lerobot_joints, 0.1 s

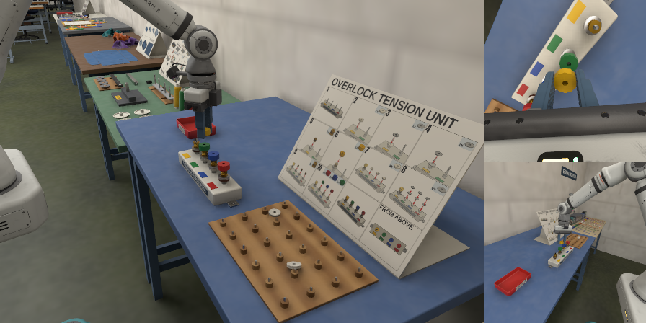R joints 20 28 102 1 51 -142, 557 -179 128, 0 1 -100, 86 52 0, 27. Torso joints 530. Camera 79 -982 497, 54 72 -44, 80 -60 -1
{"j1.pos": 20.0, "j2.pos": 27.7, "j3.pos": 101.6, "j4.pos": 0.7, "j5.pos": 51.0, "j6.pos": -141.6, "grip.pos": 25, "t1.pos": 530.0}

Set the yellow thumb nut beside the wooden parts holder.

{"j1.pos": 25.4, "j2.pos": 28.7, "j3.pos": 99.1, "j4.pos": 0.1, "j5.pos": 52.6, "j6.pos": -123.6, "grip.pos": 15, "t1.pos": 530.0}
